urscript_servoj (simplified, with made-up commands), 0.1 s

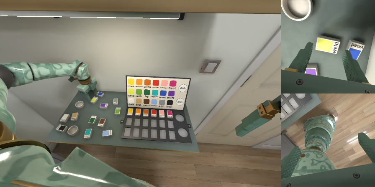R joints 108 49 -72 132 -111 131 -140, 294 -186 346, 0 0 -100, 0 -100 0, 110. L joints 81 73 -102 82 -113 78 -98, 418 518 49, -1 0 -100, 100 8 -1, 57. Torso joints 427. Base. Head 24 46. Camera 112 33 565, 63 28 -72, 41 -91 0
right: servoj([1.8787, 0.8635, -1.2581, 2.3076, -1.9365, 2.2912, -2.4476])
right: rq_move(0)
left: servoj([1.4159, 1.2716, -1.7855, 1.4286, -1.9662, 1.3699, -1.7145])
left: rq_move(123)
set_torso([0.427])
set_base([0.000, 0.000, 0.0000])
set_head([0.4189, 0.8025])

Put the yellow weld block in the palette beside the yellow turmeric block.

left: servoj([1.4071, 1.2707, -1.7849, 1.4292, -1.9658, 1.3554, -1.7061])
set_base([0.000, 0.000, -0.0003])
set_head([0.4167, 0.8017])
